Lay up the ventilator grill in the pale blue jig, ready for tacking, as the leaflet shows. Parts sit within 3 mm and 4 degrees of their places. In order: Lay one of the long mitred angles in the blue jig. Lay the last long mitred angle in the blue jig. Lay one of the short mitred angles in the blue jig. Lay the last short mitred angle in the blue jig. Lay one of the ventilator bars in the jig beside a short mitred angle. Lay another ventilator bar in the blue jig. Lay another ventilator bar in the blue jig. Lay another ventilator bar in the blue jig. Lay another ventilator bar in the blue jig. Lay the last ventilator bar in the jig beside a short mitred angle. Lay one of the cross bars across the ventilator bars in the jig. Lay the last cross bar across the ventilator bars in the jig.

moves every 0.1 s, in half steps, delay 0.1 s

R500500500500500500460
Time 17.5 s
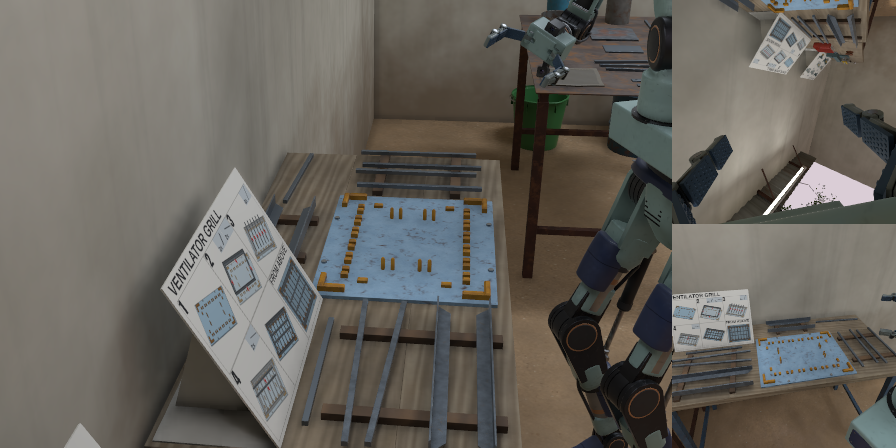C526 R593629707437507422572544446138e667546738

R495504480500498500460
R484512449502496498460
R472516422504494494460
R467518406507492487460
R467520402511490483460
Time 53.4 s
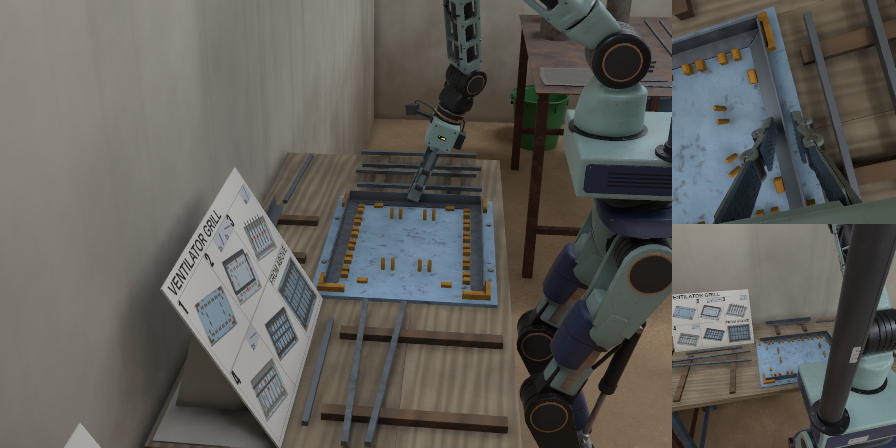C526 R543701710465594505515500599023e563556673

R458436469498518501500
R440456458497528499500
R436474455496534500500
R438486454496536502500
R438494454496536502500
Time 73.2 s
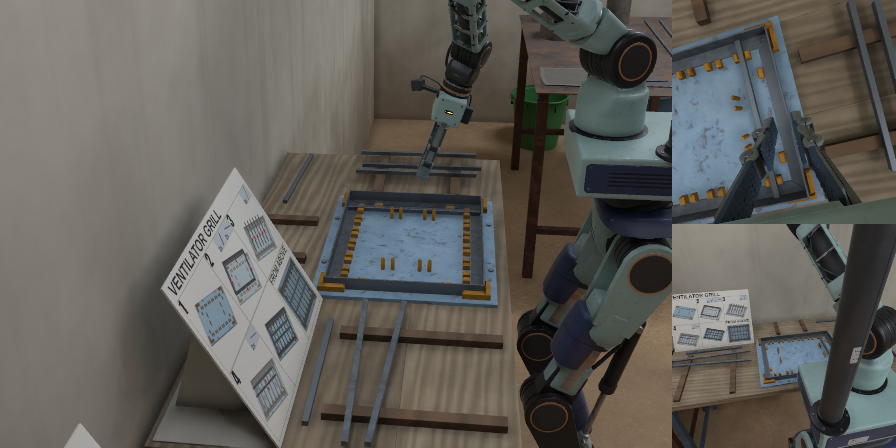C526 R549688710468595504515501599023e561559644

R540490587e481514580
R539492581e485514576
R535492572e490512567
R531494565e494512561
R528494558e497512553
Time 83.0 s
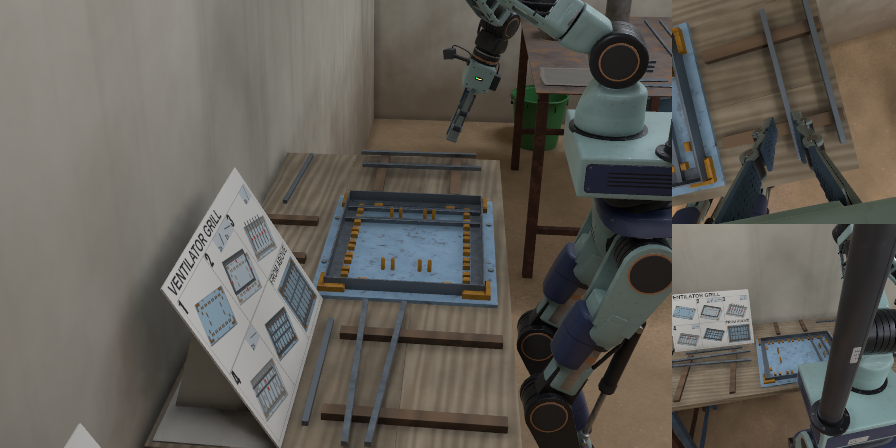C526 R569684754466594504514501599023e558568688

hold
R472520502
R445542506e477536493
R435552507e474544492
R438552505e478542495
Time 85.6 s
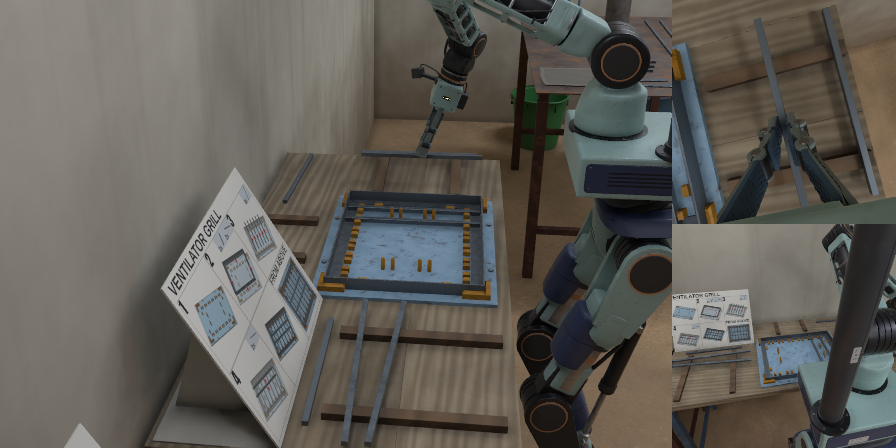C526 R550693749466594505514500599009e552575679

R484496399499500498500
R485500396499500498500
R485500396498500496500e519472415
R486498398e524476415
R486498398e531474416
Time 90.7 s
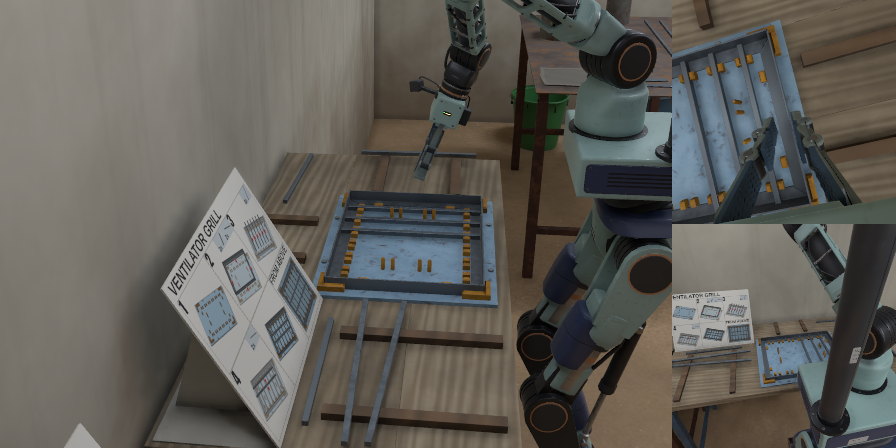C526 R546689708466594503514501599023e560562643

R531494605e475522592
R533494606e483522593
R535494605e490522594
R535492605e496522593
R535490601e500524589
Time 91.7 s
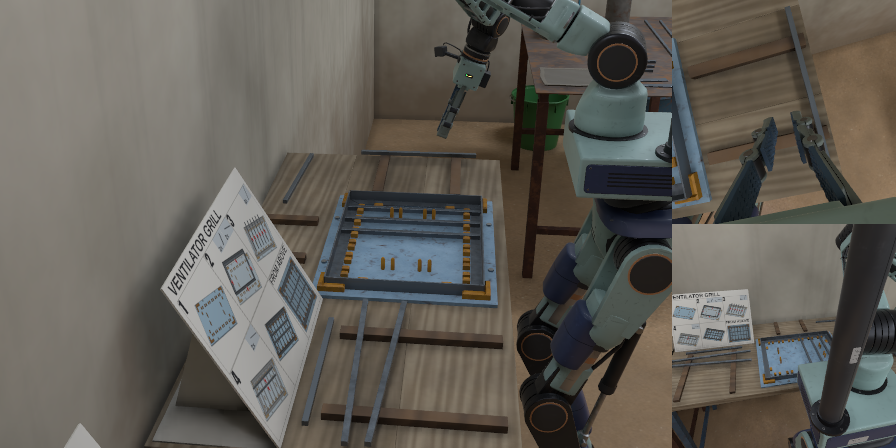C526 R565685765465594504514501599023e556574692

R518494547
R514496538502500499500
R509498527
R503500512
hold
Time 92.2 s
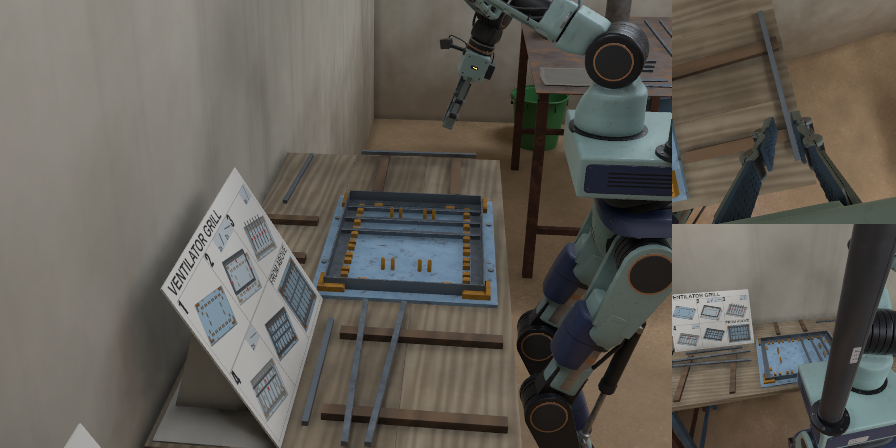C526 R569684775465594505514500599023e560577702

hold
R472520502
R445540506
R436552506e478544495
R441552506
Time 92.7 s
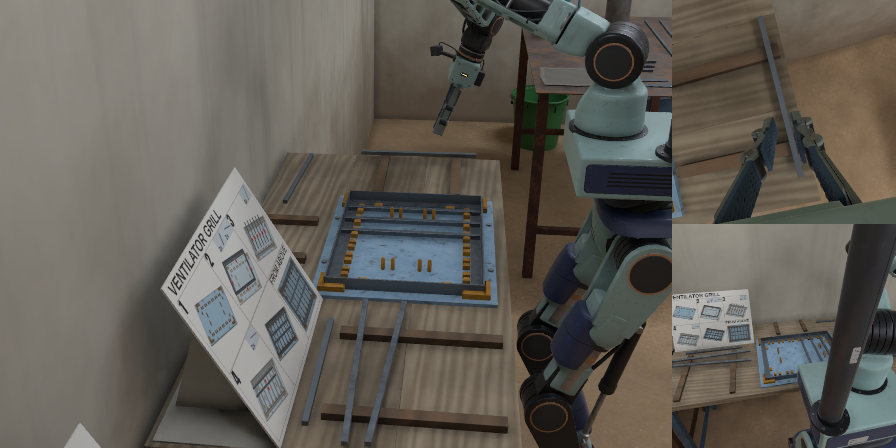C526 R564688776465594505514500599023e558580702

R453550505
R466548503
R479542501
R487532502
R494516501
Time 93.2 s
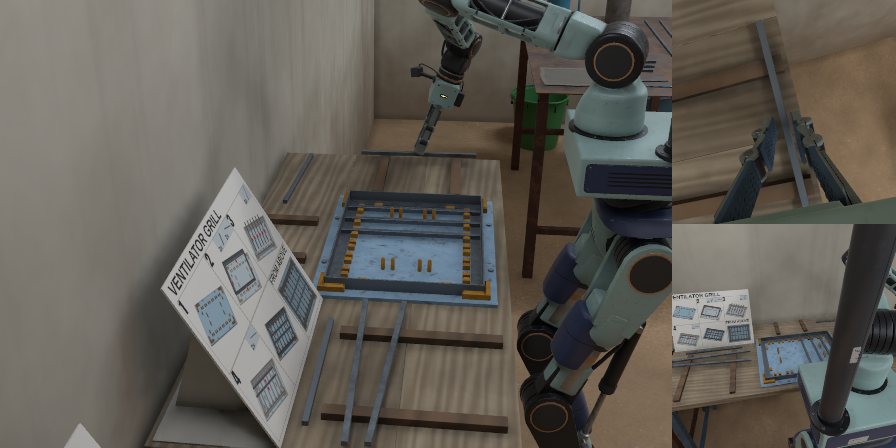C526 R552702777466594505514500599023e555590703

hold
R500500500
hold
R500500500500500500477
hold
hold
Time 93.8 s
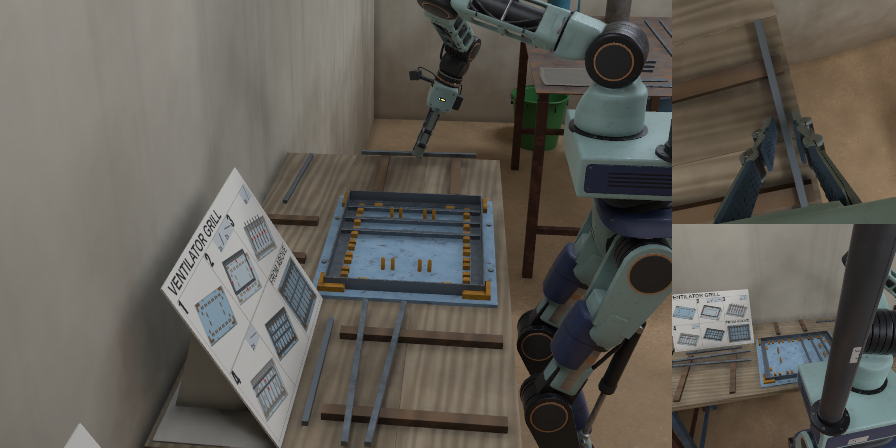C526 R551704778465594505514500599021e554591703

hold
R500496500
R500474500
R498448492
R496440460e493456452
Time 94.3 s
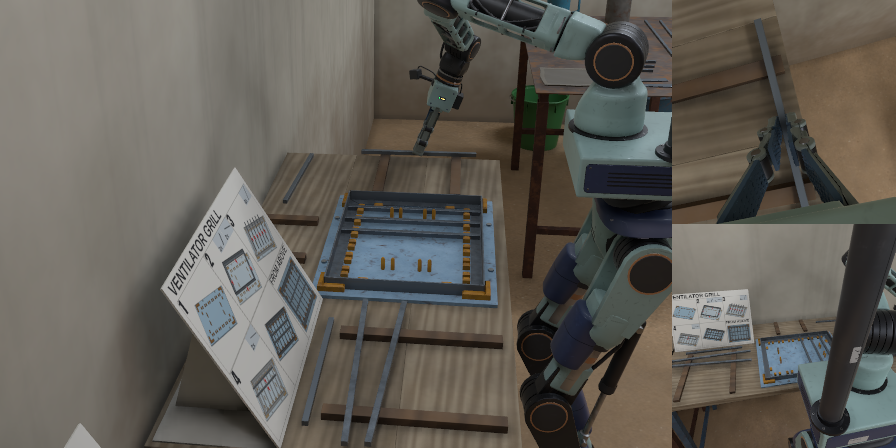C526 R551702778465594505514500599010e555590703

R492450424
R488470401
R487486391499500498500
R487496386e494468410
R486500389496500497500e497474411
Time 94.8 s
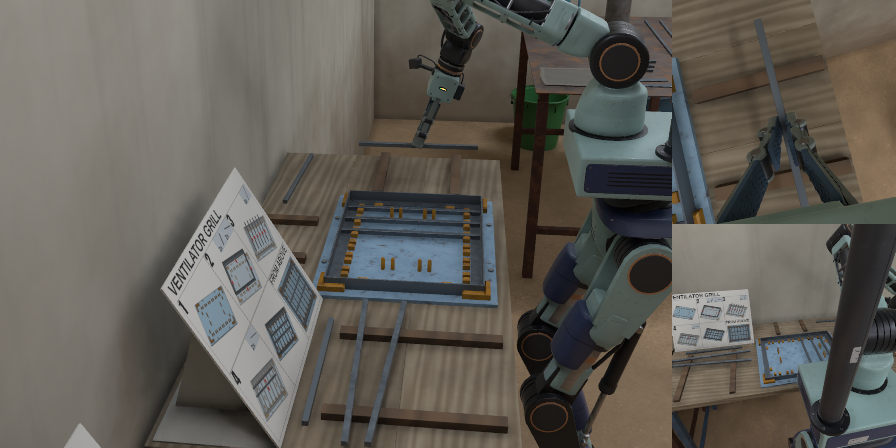C526 R549691760465594506514499599009e552576683

R487500391e504472411
R487500391e510470411
R489500390499500498500e517470410
R487498391e525470410
R486498389e533470411
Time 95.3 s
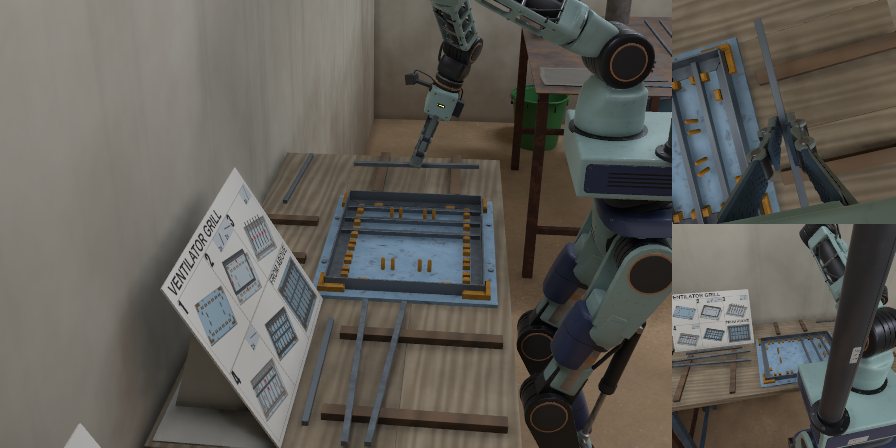C526 R545691726467594505515500599009e553569658

R489500390499498498500e538472413
R488500388e545472414
R488498388498500496500e552472419
R489498390e556472427
R487498391e559472434
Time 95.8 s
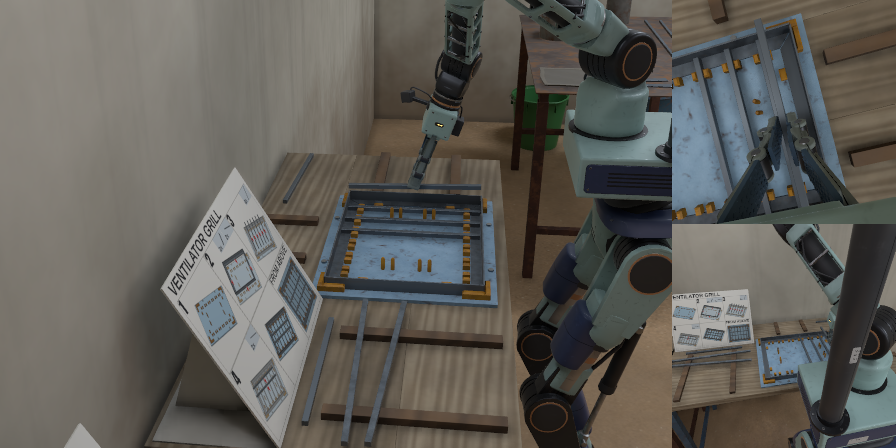C526 R541692696470595505515500599009e564561633

R488500392e560474445
R488500397497498499500e559476456
R490500410e551480467
R490500418497500499500e543482475
R491504431
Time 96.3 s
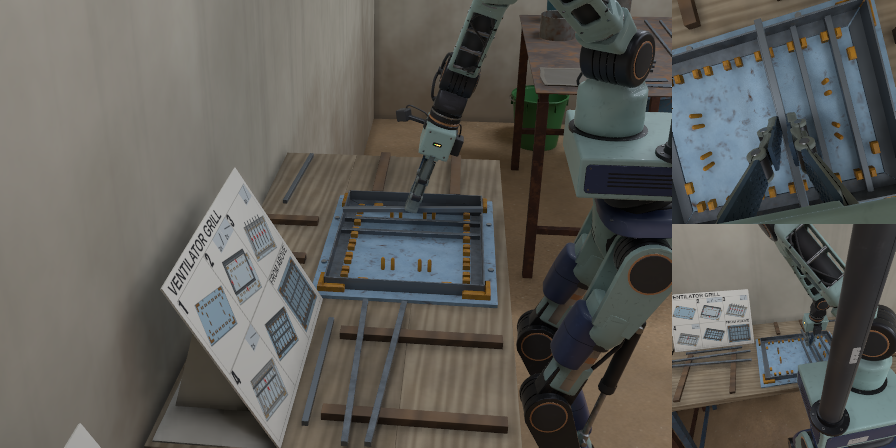C526 R538692667471596504514501599009e580554618

R493510444
R496516460
R499518474
R498512487
hold
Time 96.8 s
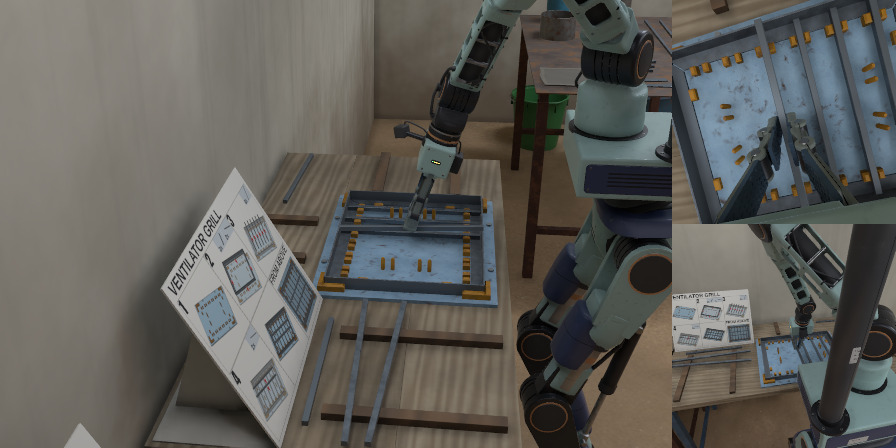C526 R536695654471596503514501599009e584555612

hold
hold
hold
R500510500
R498520501
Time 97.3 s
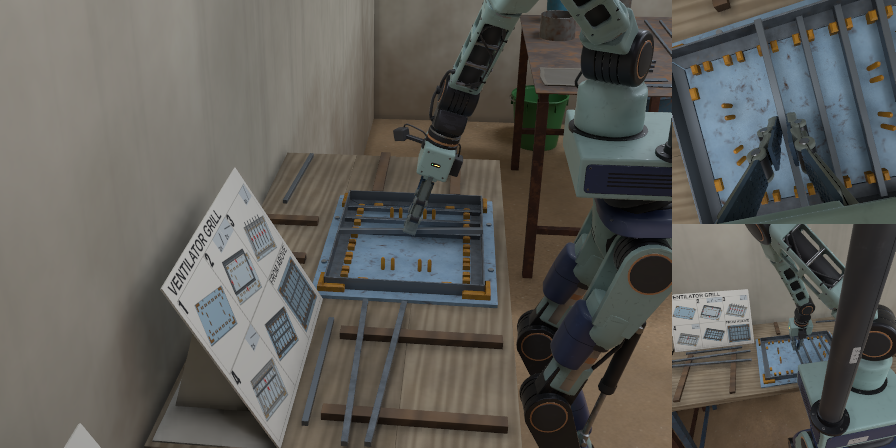C526 R536696653471596503514501599009e584556612

R494520501e490528478
R494516501e491524482
R497514499501500502500e494522483
R500514500502500504500e499524479
R502514499503500505500e502530472
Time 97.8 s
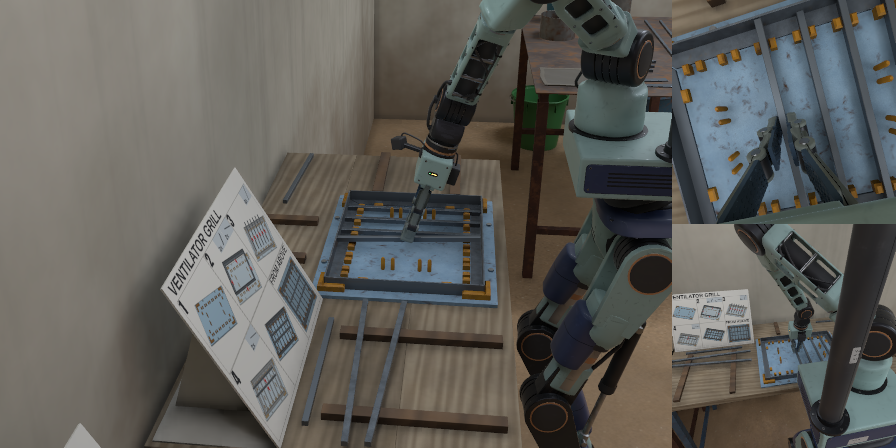C526 R535701653471596503514501599009e581562607

R503514501501500506500e503530474
R503512501501500506500e503526479
R503510501e501520484
R502504499
hold
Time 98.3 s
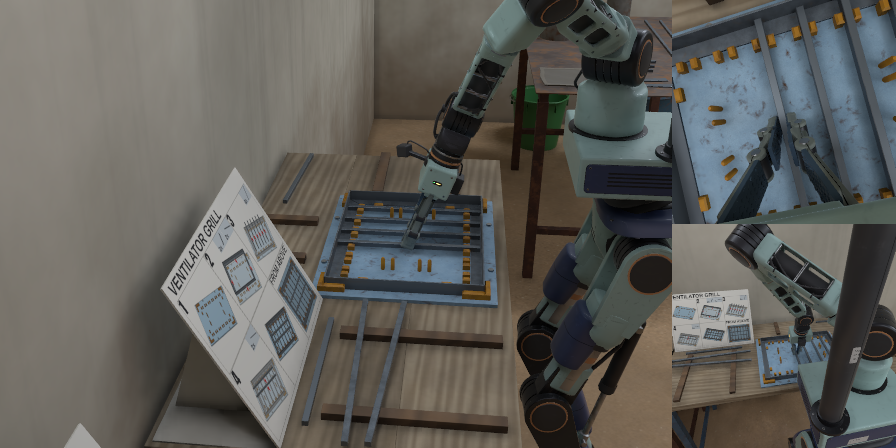C526 R536704653466594504515501599009e581570601

hold
hold
R500500500500500500513
hold
hold
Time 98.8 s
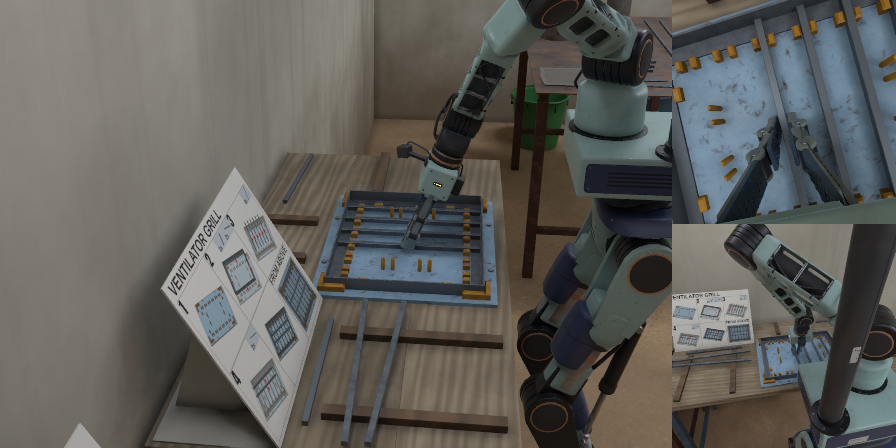C526 R536705653466594504515501599015e581570601

hold
Re494490514
R500502500e482472537
Re477462553
Re476462556
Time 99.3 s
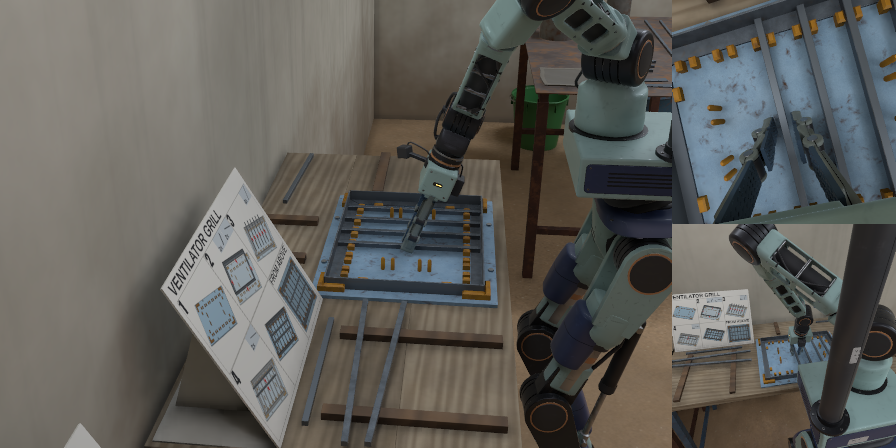C526 R536705653466594505515500599023e580568604

R502500499e478466555
R501482502e492454557
R500450504
R488432517498508501500
R468436540498520501500
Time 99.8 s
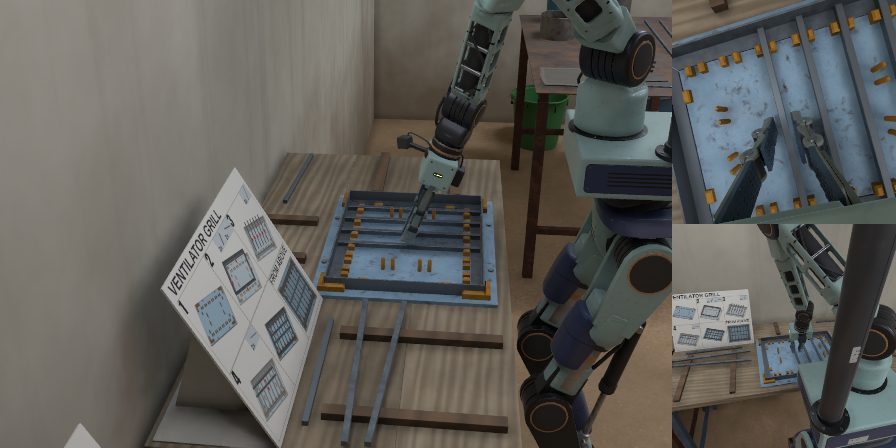C526 R535698654466594505515501599023e578555619

R455454555497530499500
R449472560498536501500
R451488559500538500500
R454496556500538500500
R453498558499538503500
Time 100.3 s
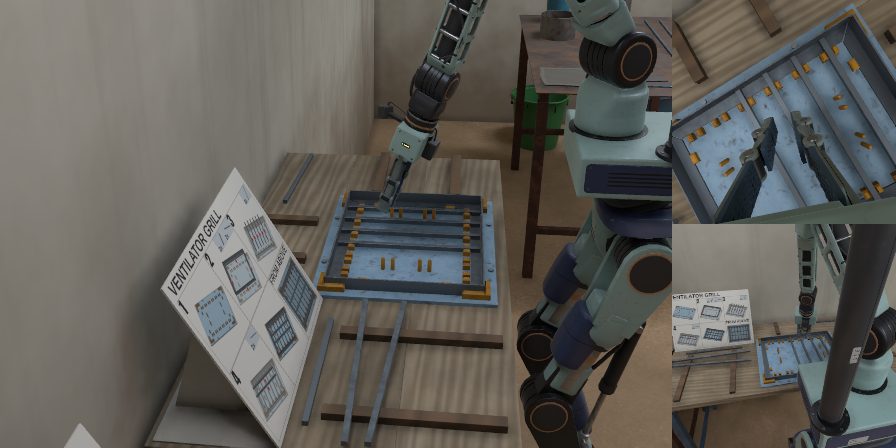C526 R523689669469594514544502590023e578543642

R454500557499538503500
R454500557499538503500
R454500557499538503500
R453500558499538503500
R451500559499538503500
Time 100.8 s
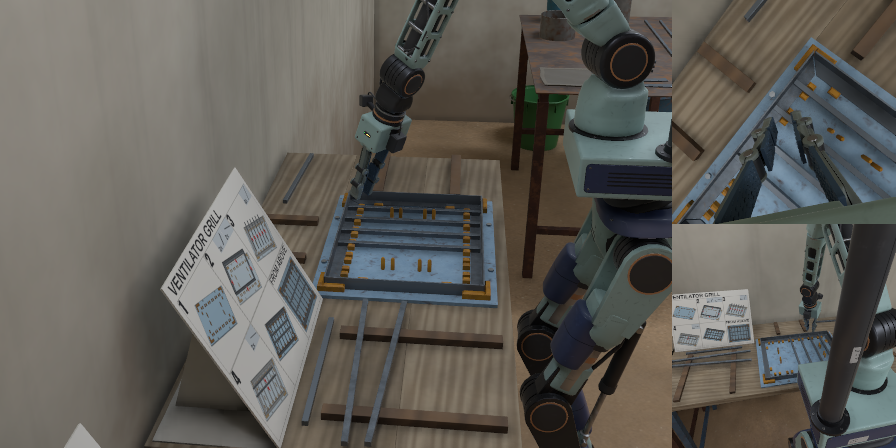C526 R512688684473594523571503571023e571546656

R453498558499538503500
R453498558499538503500
R453498558501538502500e472530529
R452500561502538504500e471534527
R452498561502538504500
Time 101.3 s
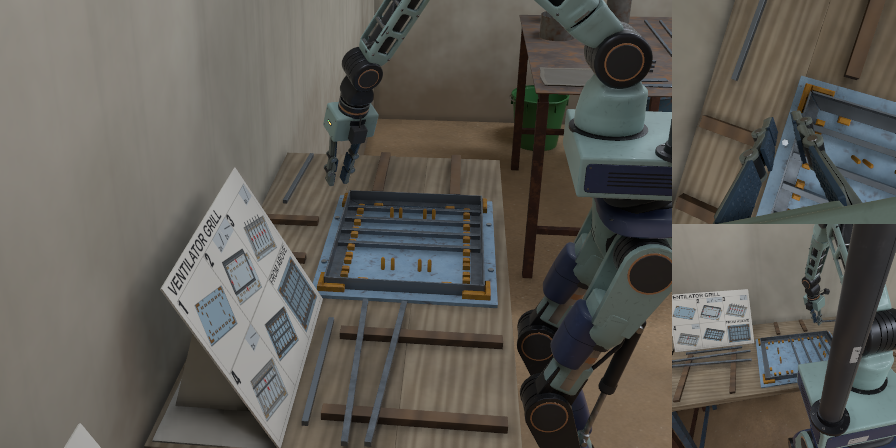C526 R499688700482594530591505541023e564554666

R453498558501538502500
R453498558501538502500
R454498560502536504500
R452498561502536504500
R451498559502536504500
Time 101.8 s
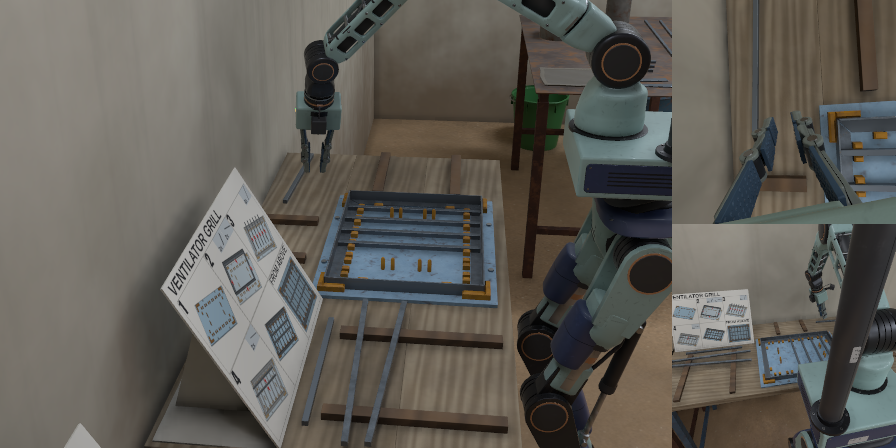C526 R485687718494593535600506502023e556566673

R454498556502530504500
R460498550502522504500
R467496542501512502500
R473498535503506501500
R482500522
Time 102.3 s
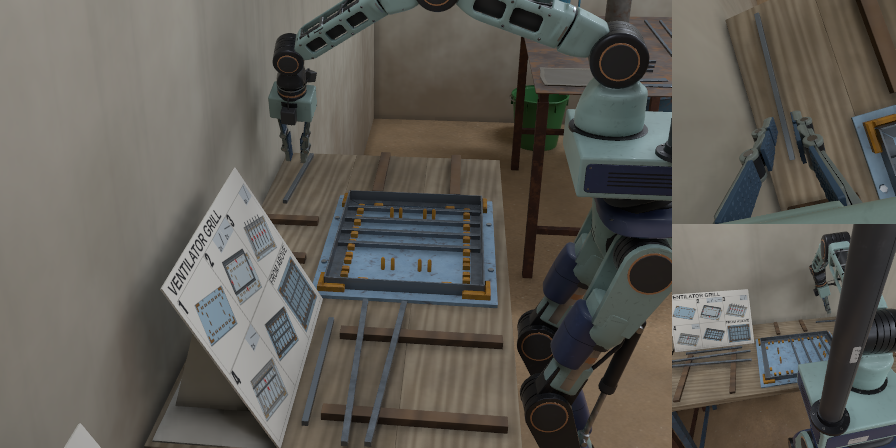C526 R475687732501593536598507480023e549582680

R492500511
hold
hold
hold
R505520524
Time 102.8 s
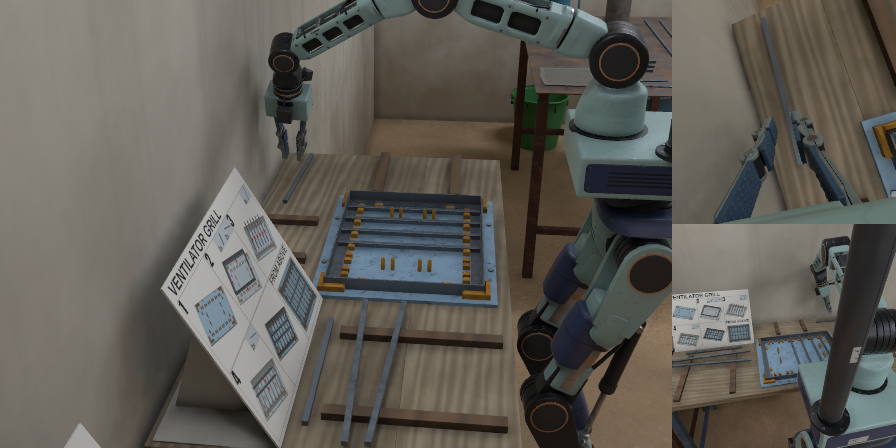C526 R473687734500593537598508480023e548586682

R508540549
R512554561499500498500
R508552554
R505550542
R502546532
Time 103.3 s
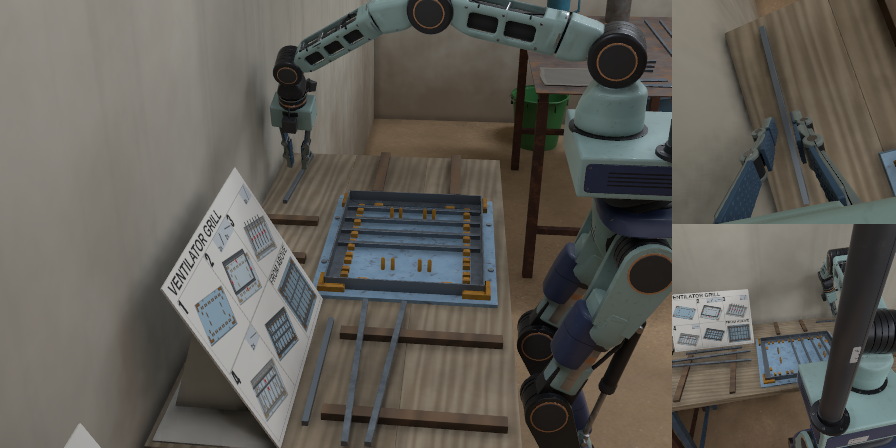C526 R475698747501593537598507479023e547595689

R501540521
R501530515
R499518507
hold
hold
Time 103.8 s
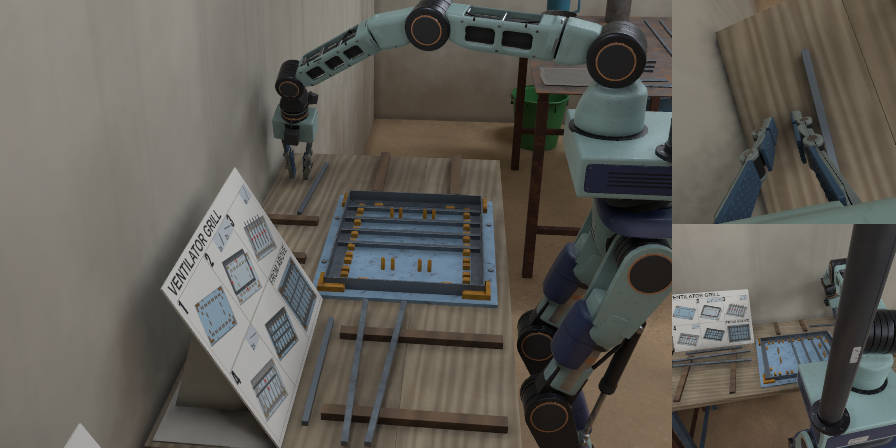C526 R476706751501593537598507479023e547604692

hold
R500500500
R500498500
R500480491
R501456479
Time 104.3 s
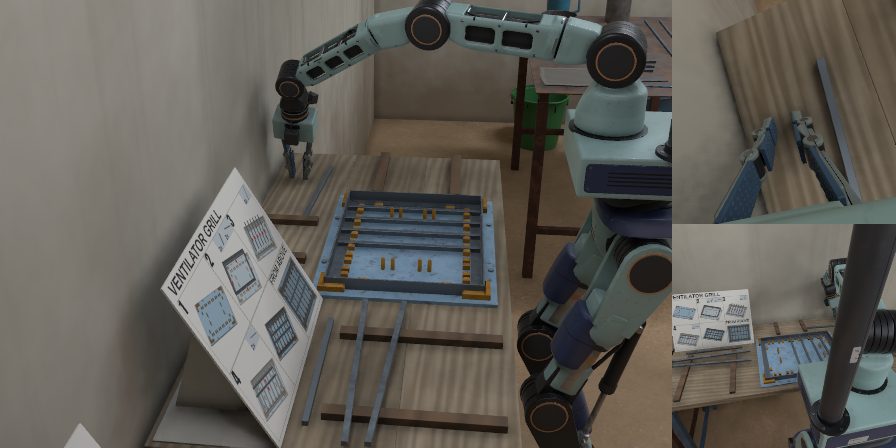C526 R476706751501593537598507480023e547604692

R505444455499500498500
R514446431
R517454416500502496500
R521462414499502494500e508444456
R521470419498502492500
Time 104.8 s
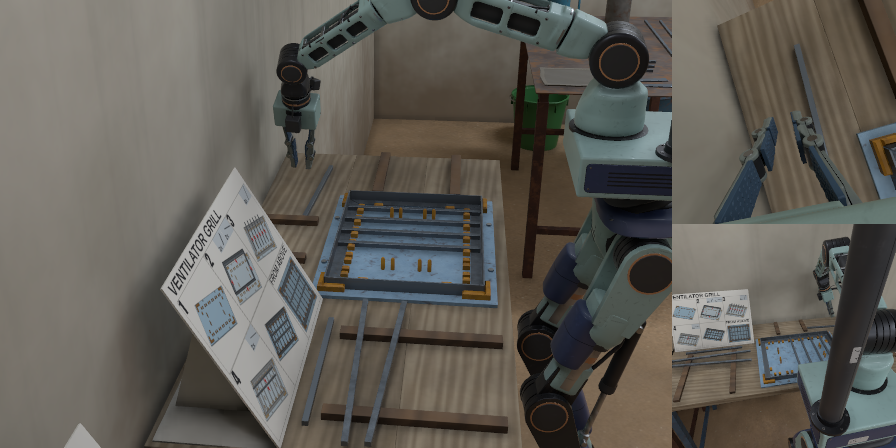C526 R478692734502593537598506479023e548587683

R519472424
R514476433498502496500
R513478440497500495500
R513482449
R510486457
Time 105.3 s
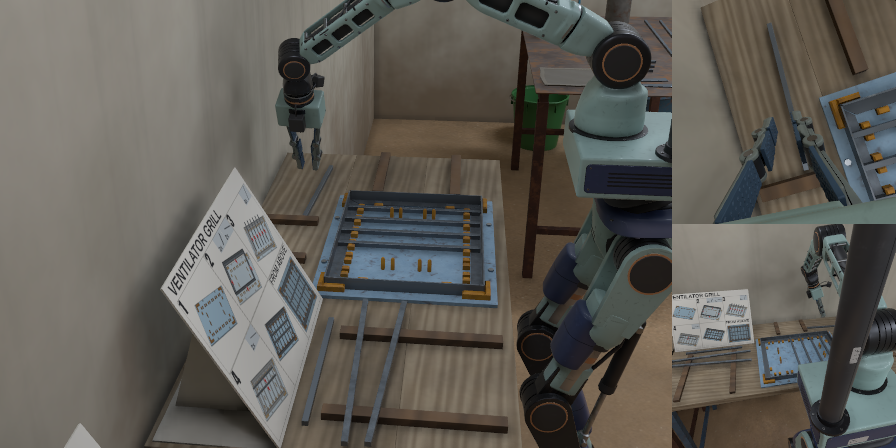C526 R482686717506593536598502479023e550576673

R506490475
hold
hold
hold
hold
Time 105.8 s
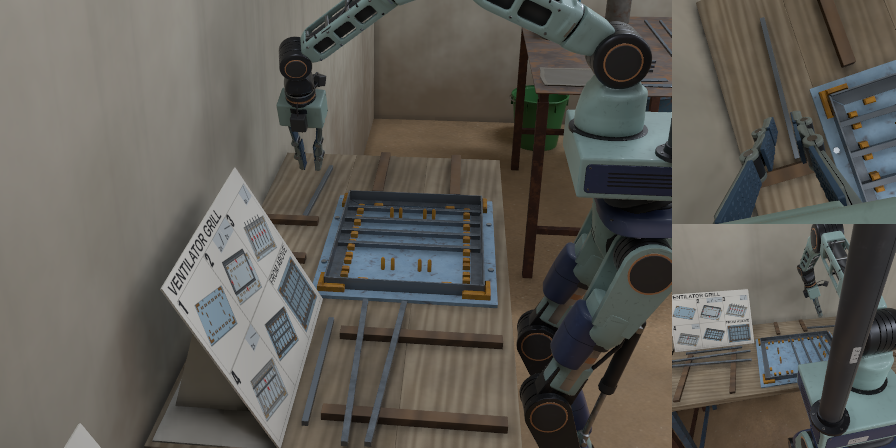C526 R484684711507593536598500479023e551573669

R505518520
R509538542
R511550555
R508550554
R508548549
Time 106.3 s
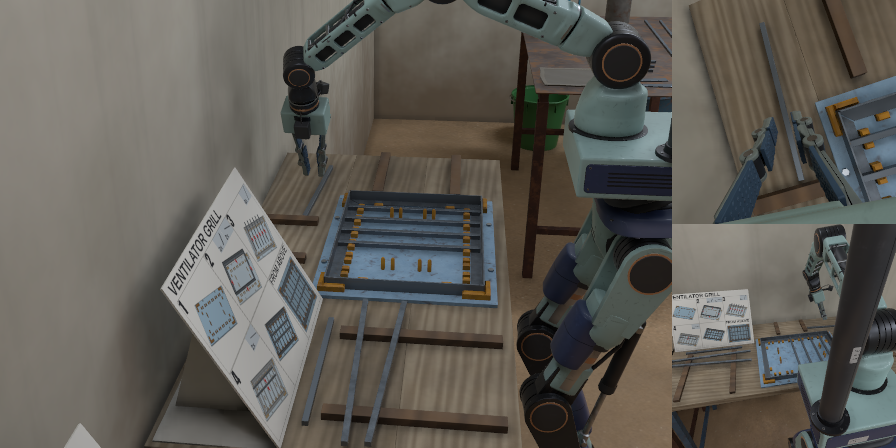C526 R485690719508593535598500479023e550577673

R507544541
R506542530
R504538522
R502532514
R503528512
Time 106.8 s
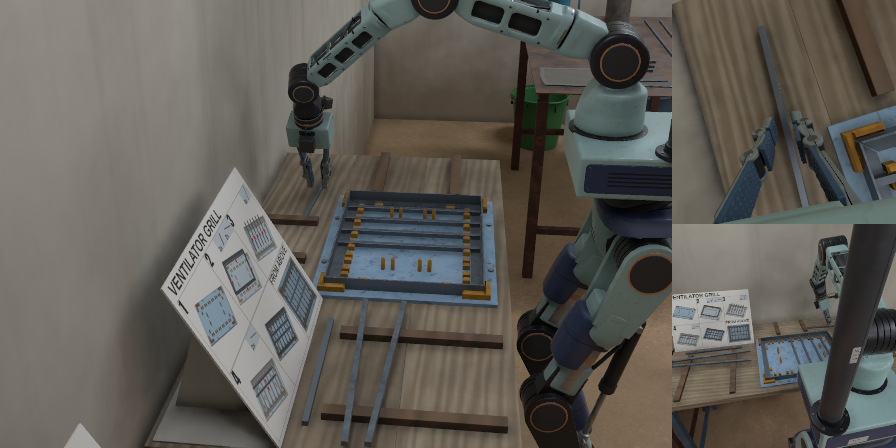C526 R487704729508593535598500479023e548585679

R501514506
hold
hold
R500500500
R500500500500500500477
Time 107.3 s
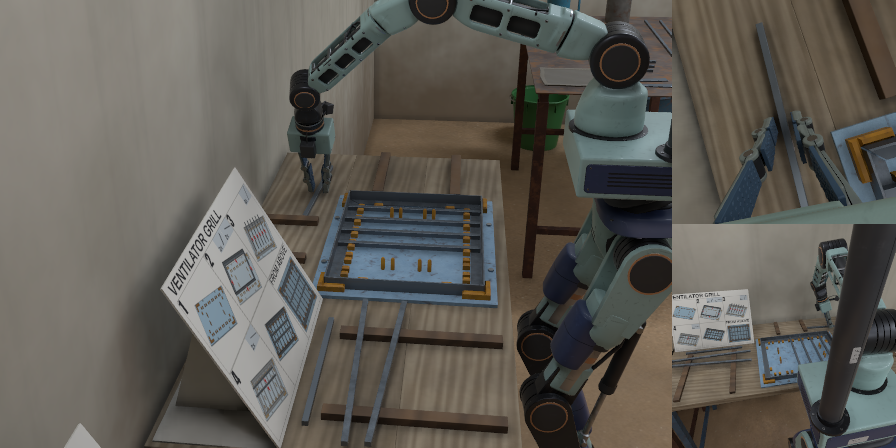C526 R488706730507593535598500479023e547588680

hold
hold
hold
R500496500
R500474500
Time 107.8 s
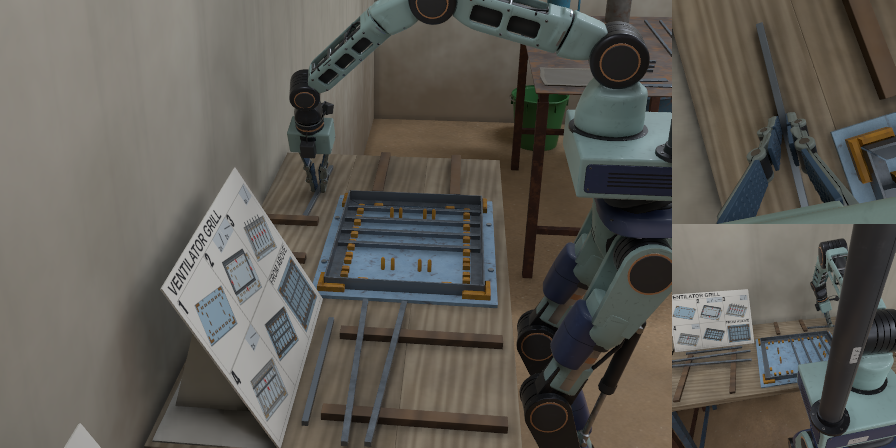C526 R488706730507593535598500479010e547588680

R502448495
R512430474500492500500e523432487
R524432453500480500500e530416474
R533450440499472498500e535418467
R535474434499466498500e532434469
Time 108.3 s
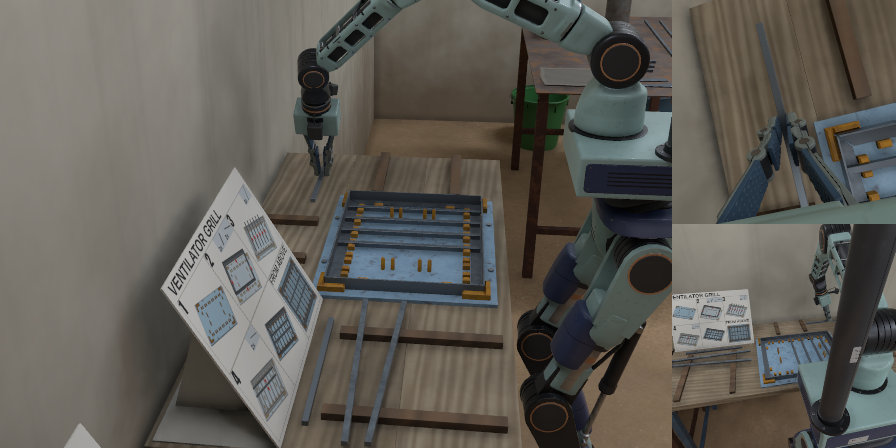C526 R491692723503593536599501489010e552574677

R535492434499464498500
R535496434499464498500
R534498437499464498500
R534498437497462499500
R536498436497464499500
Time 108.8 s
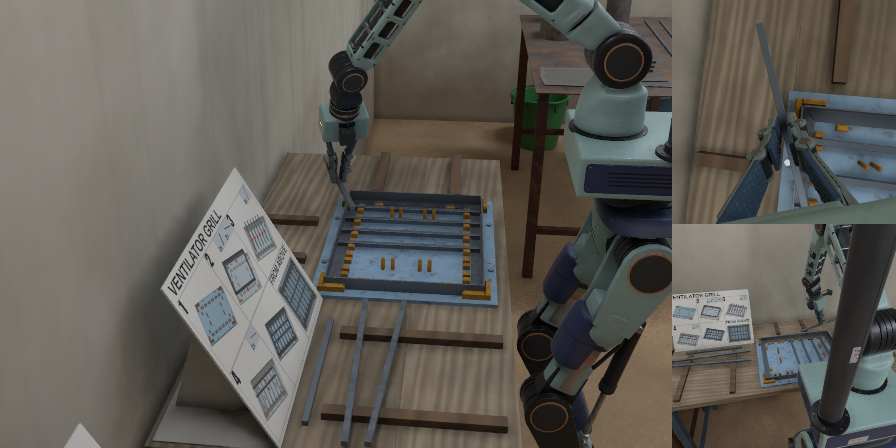C526 R499690707492593535598501520010e560559667

R535498434499464498500
R534500437499464498500
R534500437498464496500
R534498437498464496500
R533498435499464498500
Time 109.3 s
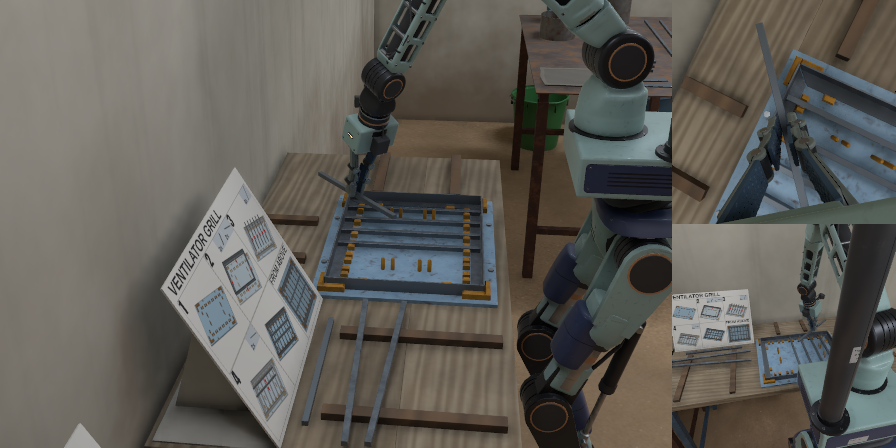C526 R510690688480594529583500556010e567551658

R534500437499462498500
R535500439499464498500
R535498439497464499500
R534498437499464498500
R534500437499464498500
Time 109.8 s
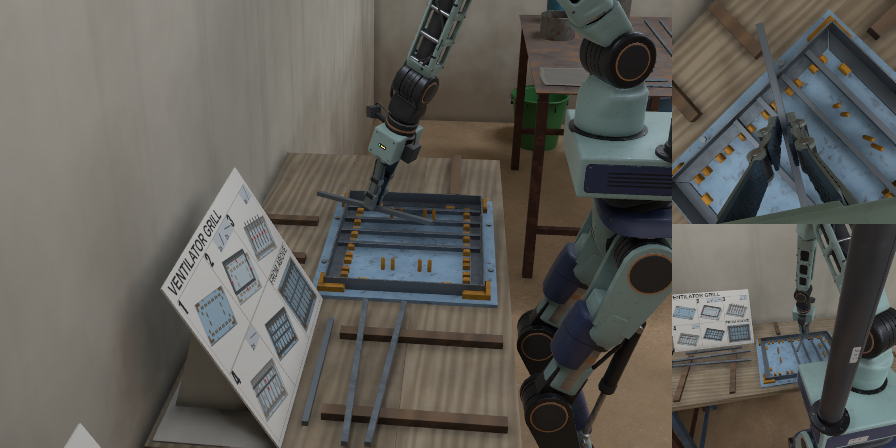C526 R519690670472594519558501582010e573546648

R532500438499464498500
R532498438499464498500
R532500438499464498500
R532502438499468498500e528500447
R532502438501472497500e531504445
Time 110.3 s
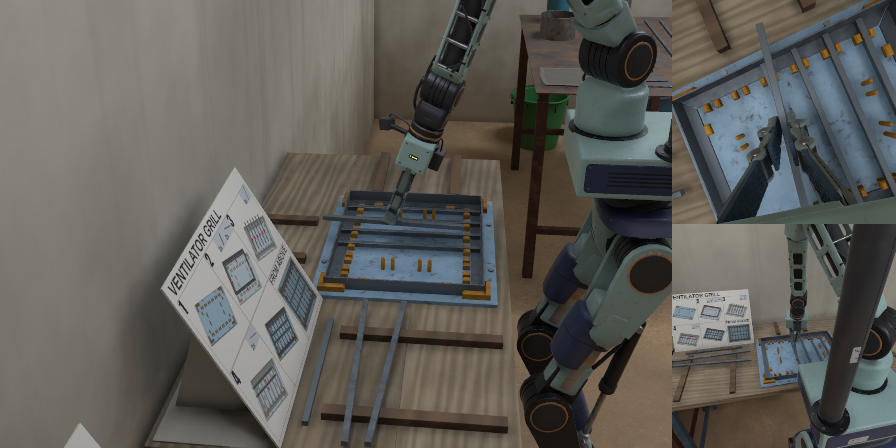C526 R527691653469595508527501596010e580544636

R530506443502480499500e528506451
R527510454500492500500e519510457
R518516464498496501500e510516457
R512520479e501520466
R505514491e499516480
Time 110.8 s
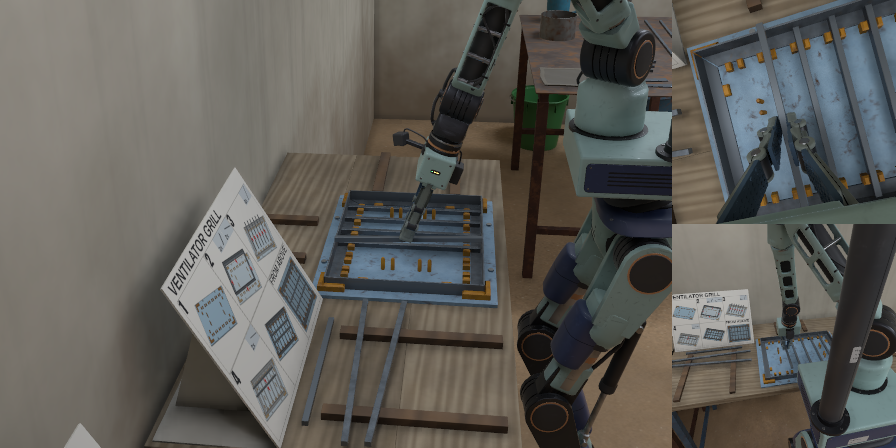C526 R534694640468595504514501599010e586546622

Re500504496
R500498500
hold
R500500500
R500510500
R498518501
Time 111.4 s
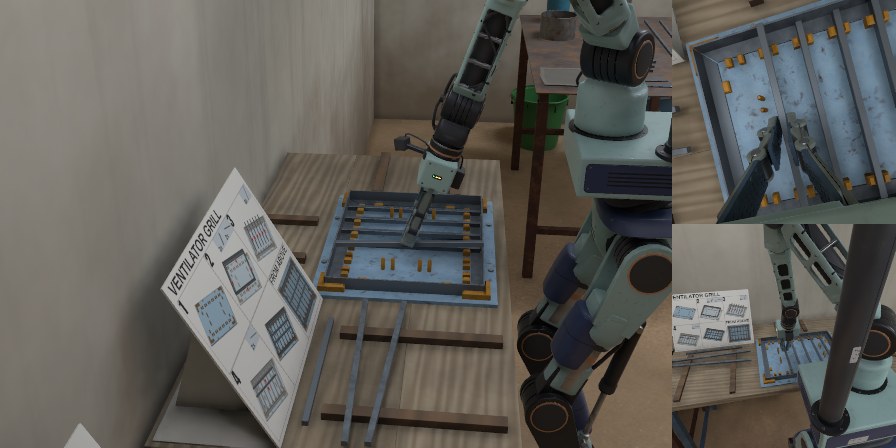C526 R534695639468595504514501599010e586549619

R496518500
R496516500
R497516499501500502500
R500516500502500504500
R502514499501500506500
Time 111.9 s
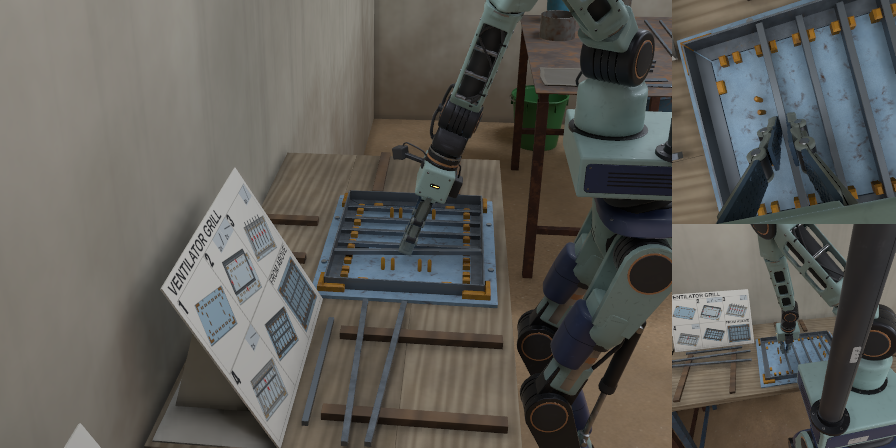C526 R533700639468595504514501599010e583554614

R503512501501500506500
R503512501
R502510499502500504500
hold
hold
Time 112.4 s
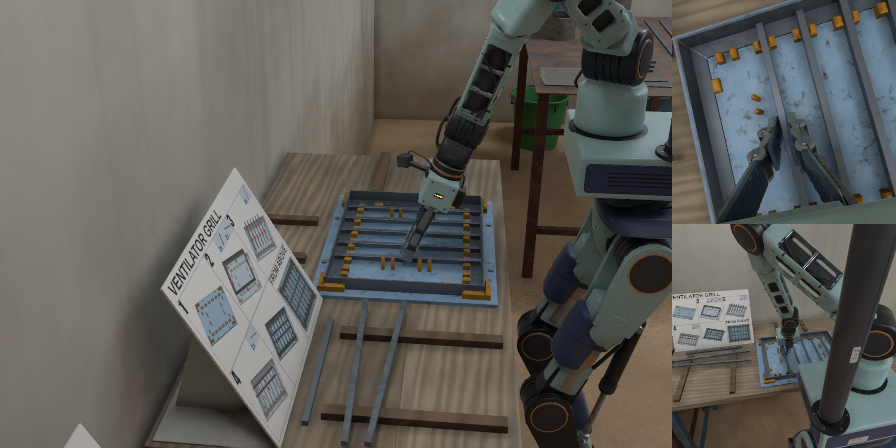C526 R534704639464593505514500599010e585561605

hold
R500500500498500501513
R500500500
hold
hold
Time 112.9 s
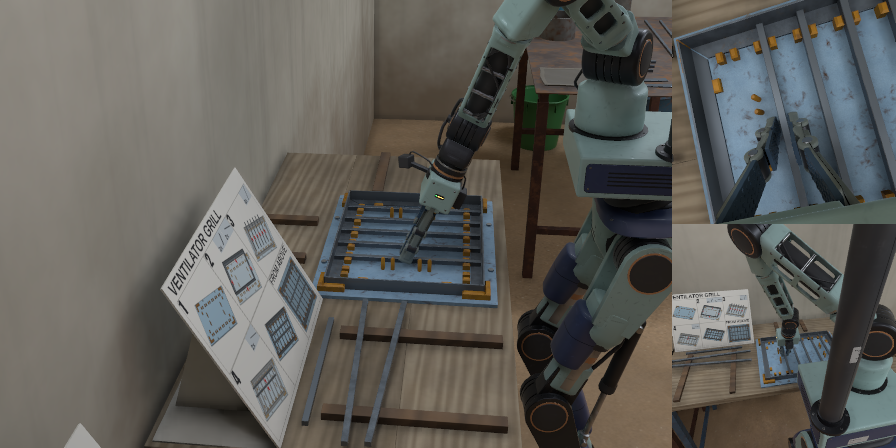C526 R534704639463593504514501599020e585562604

R500496500
R499466498
R496436491501498497500
R487434473501484497500
R473448453500470500500
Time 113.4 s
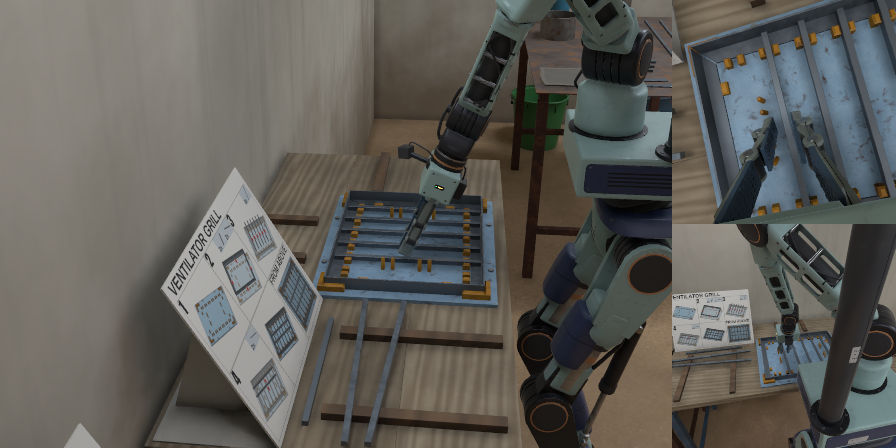C526 R533697638464593505514501599023e588553610

R468468447500464500500e502470541
R467482449500462500500e491486531
R469494450500462500500e481496529
R469496449498462501500e476500529
R468496447498462501500e473502531
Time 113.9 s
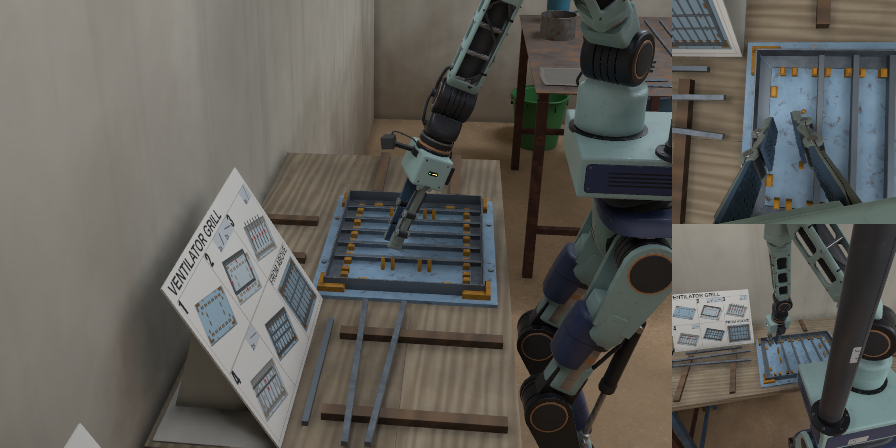C526 R526689627464593494485500599023e588545622

R469498449500462500500e469504533
R469498449500462500500e468506526
R469498449497460499500e474512510
R468498447497460499500e481518493
R468498447500460500500
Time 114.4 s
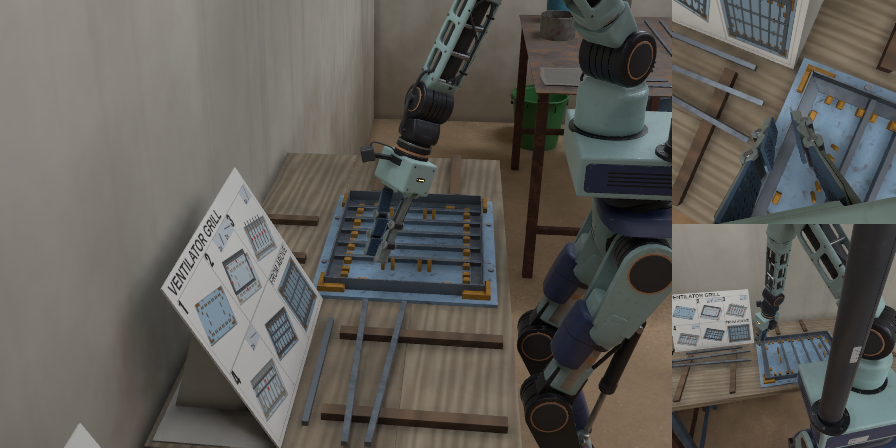C526 R517688613467593482451500587023e580547629

R468496447500460500500
R469498449500462500500
R469498450498462501500
R468498447498462501500
R467498449501462502500
